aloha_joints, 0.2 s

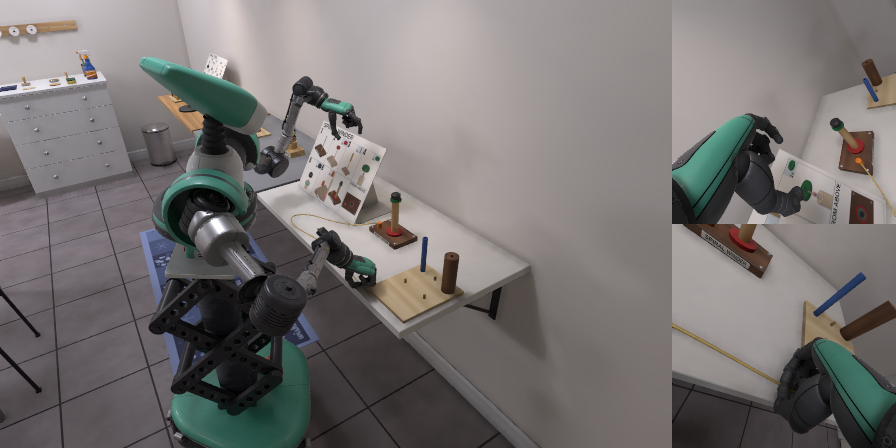R joints 69 56 -90 128 26 -65 70, 426 -101 -3, 1 0 -100, 97 26 1, 0, tips 18 39 107, 19 52 108, 6 43 74, -10 40 66, -21 39 59. L joints 35 48 21 129 70 -99 4, 441 303 331, 31 -8 -95, -86 40 -31, 43, tips 15 -7 120, 15 -87 121, 6 -43 75, -10 -40 66, -21 -39 60. Torso joints 231. Base. Camera 299 -1115 840, 5 85 -52, 100 -8 -4
[0.616, 0.831, 0.366, 2.256, 1.226, -1.724, 0.068, 0.45, 0.015, -0.007, 0.120, 0.015, -0.087, 0.121, 0.006, -0.043, 0.075, -0.010, -0.040, 0.066, -0.021, -0.039, 0.060, 1.197, 0.969, -1.573, 2.227, 0.455, -1.130, 1.221, 0.00, 0.018, 0.039, 0.107, 0.019, 0.052, 0.108, 0.006, 0.043, 0.074, -0.010, 0.040, 0.066, -0.021, 0.039, 0.059, 0.231, 0.000, 0.000, 0.000]

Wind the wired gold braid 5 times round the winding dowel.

[0.617, 0.831, 0.365, 2.255, 1.227, -1.724, 0.068, 0.45, 0.016, -0.006, 0.120, 0.015, -0.086, 0.119, 0.006, -0.044, 0.075, -0.010, -0.040, 0.066, -0.020, -0.039, 0.060, 1.197, 0.970, -1.573, 2.227, 0.456, -1.131, 1.221, 0.00, 0.019, 0.050, 0.100, 0.021, 0.042, 0.101, 0.006, 0.043, 0.071, -0.010, 0.040, 0.063, -0.021, 0.039, 0.056, 0.231, 0.000, 0.000, 0.000]
